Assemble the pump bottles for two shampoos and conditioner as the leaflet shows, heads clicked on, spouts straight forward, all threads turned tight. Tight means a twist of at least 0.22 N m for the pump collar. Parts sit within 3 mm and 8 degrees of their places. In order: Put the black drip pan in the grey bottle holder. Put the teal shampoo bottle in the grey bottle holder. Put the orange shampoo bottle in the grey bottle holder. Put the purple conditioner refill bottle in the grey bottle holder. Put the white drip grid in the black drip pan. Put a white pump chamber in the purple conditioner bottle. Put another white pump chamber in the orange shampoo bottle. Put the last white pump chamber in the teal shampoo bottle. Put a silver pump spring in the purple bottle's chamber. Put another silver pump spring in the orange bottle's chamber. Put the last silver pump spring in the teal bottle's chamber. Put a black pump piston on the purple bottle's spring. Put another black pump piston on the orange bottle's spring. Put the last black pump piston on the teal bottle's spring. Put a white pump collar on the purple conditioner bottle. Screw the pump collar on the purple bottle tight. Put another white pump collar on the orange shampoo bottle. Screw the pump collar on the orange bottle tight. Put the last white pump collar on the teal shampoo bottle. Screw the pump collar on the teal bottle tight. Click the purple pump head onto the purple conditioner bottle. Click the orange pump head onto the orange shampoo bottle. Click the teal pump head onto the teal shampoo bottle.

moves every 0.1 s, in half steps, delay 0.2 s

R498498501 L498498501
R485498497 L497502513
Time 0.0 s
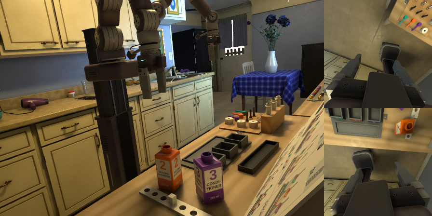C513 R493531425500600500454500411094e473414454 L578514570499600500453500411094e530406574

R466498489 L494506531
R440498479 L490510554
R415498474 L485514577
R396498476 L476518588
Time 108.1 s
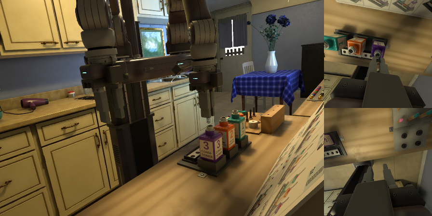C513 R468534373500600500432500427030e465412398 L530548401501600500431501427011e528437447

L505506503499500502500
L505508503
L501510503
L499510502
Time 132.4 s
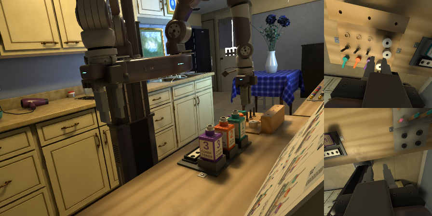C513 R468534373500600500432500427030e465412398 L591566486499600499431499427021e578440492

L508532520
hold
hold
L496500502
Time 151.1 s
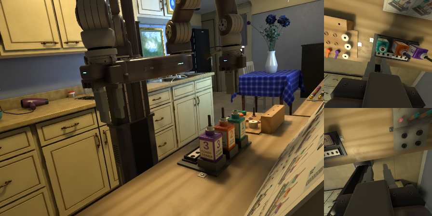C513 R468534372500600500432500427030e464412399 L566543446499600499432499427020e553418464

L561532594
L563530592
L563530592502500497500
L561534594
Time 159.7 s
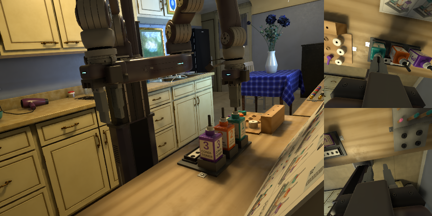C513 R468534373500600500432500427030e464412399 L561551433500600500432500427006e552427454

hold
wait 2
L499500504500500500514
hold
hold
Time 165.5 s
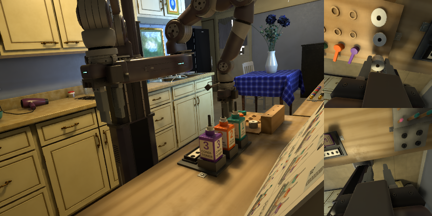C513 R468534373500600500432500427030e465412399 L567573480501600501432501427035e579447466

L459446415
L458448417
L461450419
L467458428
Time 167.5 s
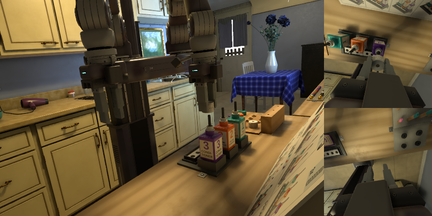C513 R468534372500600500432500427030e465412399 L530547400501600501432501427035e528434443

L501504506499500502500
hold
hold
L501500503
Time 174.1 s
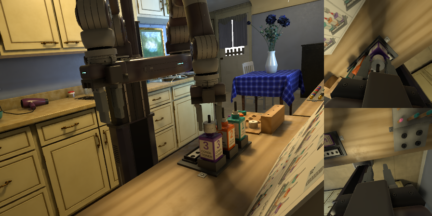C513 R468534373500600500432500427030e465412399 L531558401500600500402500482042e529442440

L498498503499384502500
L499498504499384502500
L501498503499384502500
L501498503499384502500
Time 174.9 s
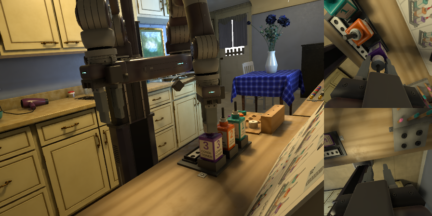C513 R468534373500600500432500427030e465412399 L531558401500600500524500403042e529442440

L501498503497388501500
L501498503500408500500
L501498503500430500489
L499498502500460500500
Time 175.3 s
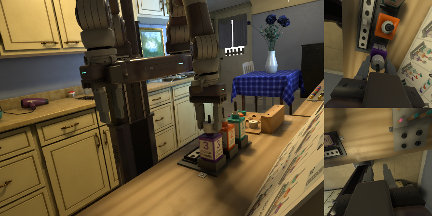C513 R468534373500600500432500427030e465412399 L531558401501600500591500459042e528443441

Re499500502 Le500496493
L501498503
L501500503498506499500
L501500503500528500500
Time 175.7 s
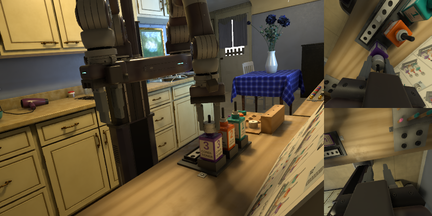C513 R468534372500600500432500427030e465412399 L531558400501600500597500476035e528442440

L501498503500554500500
L501498503500582500500
L501500503500604500500
L501500503500614500500
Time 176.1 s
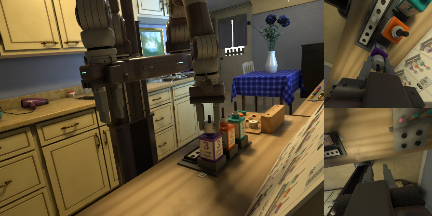C513 R468534372500600500432500427030e465412399 L531558401500600500586500450035e528442440

L499500504499616497500
L499498504499616497500
L501498503501616498500
L501500503501616498500
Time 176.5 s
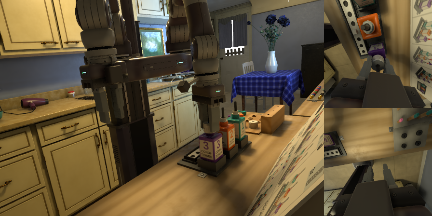C513 R468534373500600500432500427030e465412399 L531558401501600499519499402035e528442440

L501500503501616498500
L501498503501616498500
L502498504501616498500
L502500504499616497500
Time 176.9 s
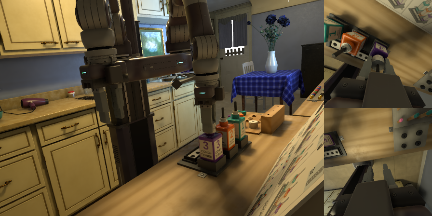C513 R468534373500600500432500427030e465412399 L531558401500600500429500429035e529442440

L501500503499616497500
L501498503501616498500
L501498503501616498500
L501500503499616497500
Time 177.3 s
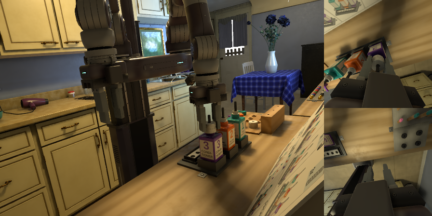C513 R468534373500600500432500427030e465412399 L531558401500600500400500508035e529442440

L501498503499616497500
L501498503499616497500
L501500503499616497500
L501500503499616497500
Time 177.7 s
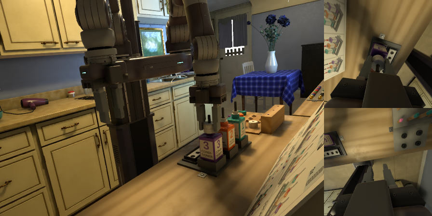C513 R468534373500600500432500427030e465412399 L531558401500600500442500582035e529443440

L502500501498616499500
L502498501498618499500
L502498501498616499500
L501498503498616499500
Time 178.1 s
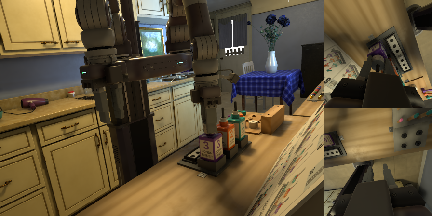C513 R468534373500600500432500427030e465412399 L531559401500600501525499597035e529443440

L501498503498612499500
L501498503498596499500
L501498503498572499500
L501498503498538499500
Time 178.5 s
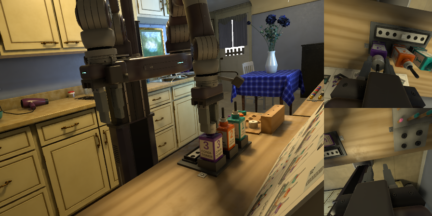C513 R468534372500600500432500427030e465412399 L531559401500600500583500555035e529443440

L502498501498512499500
hold
hold
L501498503500500500510
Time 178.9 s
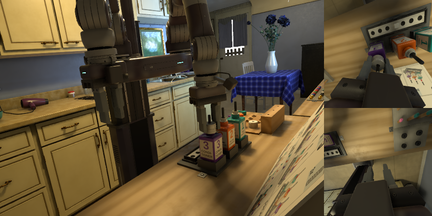C513 R468534373500600500432500427030e465412399 L531559401500600500594500533035e529443440

L501498503500500500508
hold
hold
L498498503498496499500
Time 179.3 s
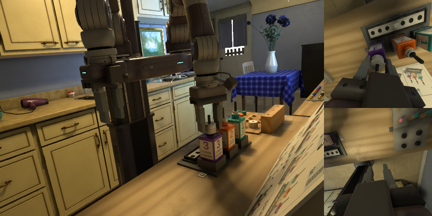C513 R468534372500600500432500427030e465412399 L531559401500600500594500533043e529443440

L499498502500474500500
L501498503500446500500
L501500503500416500500
L501498503499396502500
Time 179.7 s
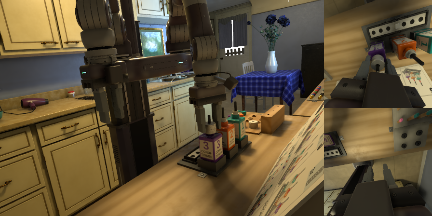C513 R468534373500600500432500427030e465412399 L531559401500600500589500546043e528443440

L501498503499386502500
L501498503500384500500
L499498504500384500500
L498498503499384502500
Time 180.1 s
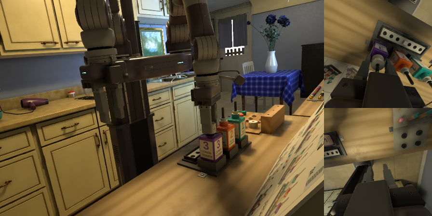C513 R468534372500600500432500427030e465412399 L531559401500600500532500595043e529443440

L499498502499384502500
L501498503500384500500
L501498503500384500500
L501498503499384502500
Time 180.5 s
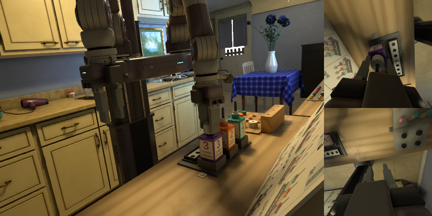C513 R468534373500600500432500427030e465412399 L531559401501600500438501579043e528443440

L501500503499384502500
L501500503499384502500
L499498504499386502500
L499498504499384502500
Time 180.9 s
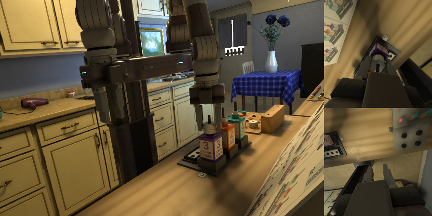C513 R468534373500600500432500427030e465412399 L531559401501600500400501504043e528443440

L501498503499384502500
L501498503499384502500
L501498503499384502500
L499498502499384502500
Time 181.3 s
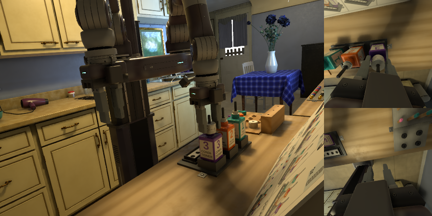C513 R468534373500600500432500427030e465412399 L531559401501600500425500434043e528443441

L499498502499384502500
L501498503499384502500
L501498503499384502500
L501498503499386502500
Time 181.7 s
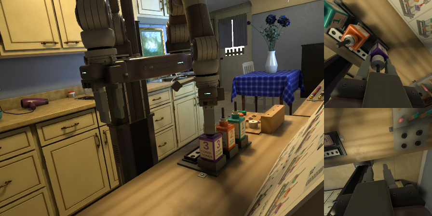C513 R468534372500600500432500427030e465412399 L531559401500600500513500401043e528443441

L499498502500386500500
L499498502500388500500
L499498504499404502500
L499498504499430502489
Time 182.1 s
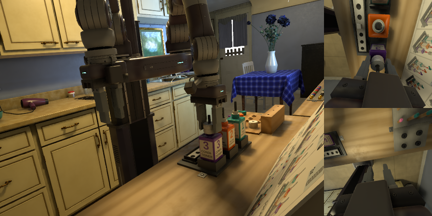C513 R468534373500600500432500427030e465412399 L531559400501600500583500445043e528444441

L501498503500462500500
L501498503500486500500
hold
L501498503498506499500
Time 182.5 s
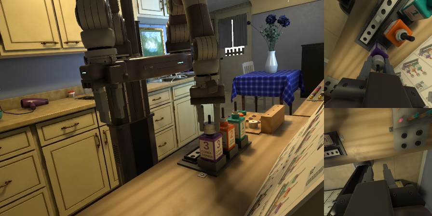C513 R468534373500600500432500427030e465412399 L531559401500600500597500476034e529443441

L501498503499528497497
L501498503501554498500
L501498503500584500500
L501498503500606500500
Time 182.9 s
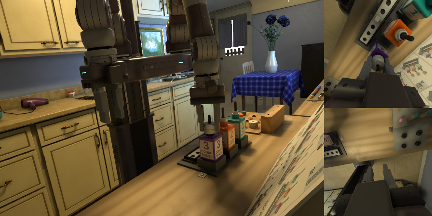C513 R468534373500600500432500427030e465412399 L531559401501600500590500457034e528443441

L501498503499614497500
L501498503499616497500
L501498503501616498500
L501498503501616498500
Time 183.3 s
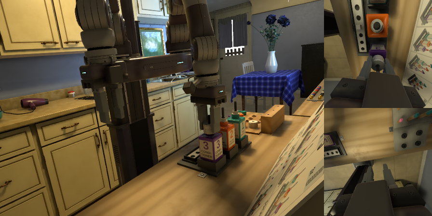C513 R468534373500600500432500427030e465412399 L531559401500600500530500404034e528443441

L501500503501616498500
L501500503500616500500
Re499500502 L501498503500616500500e500496493
L501498503499616497500
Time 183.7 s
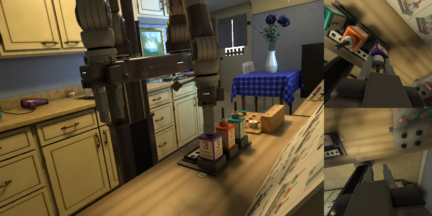C513 R468534372500600500432500427030e465412399 L531559401500600500446500416034e529444441

L501500503499616497500
L501498503501616498500
L502498504501616498500
L502498504499616497500
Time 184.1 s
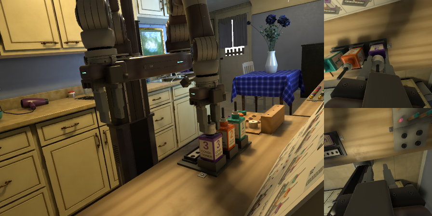C513 R468534373500600500432500427030e464413399 L531559401500600500403500476034e529443440

L501498503499616497500
L501498503501616498500
L501498503501618498500
L501498503499616497500
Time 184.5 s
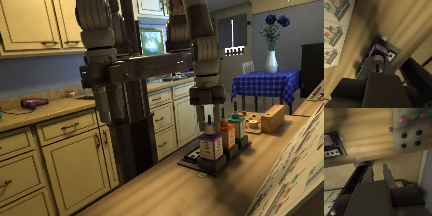C513 R468534373500600500432500427030e465413399 L531559401500600500426500567034e529443440

L501498503499616497500
L501498503499616497500
L501498503498616499500
L501498503498616499500
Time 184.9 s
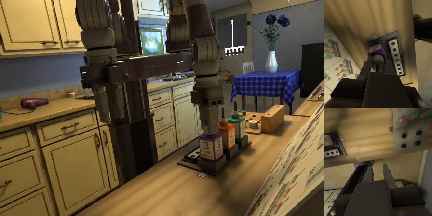C513 R468534373500600500432500427030e464413399 L531559401500600500504500600035e528443440

L502498501499616497500
L502498501499612497500
L501498503500594500500
L501498503500570500500
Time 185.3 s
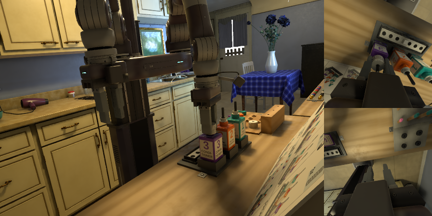C513 R468534373500600500432500427030e465413399 L531559401500600500578500562035e528444440

L501498503498540499500
hold
L501498503
hold
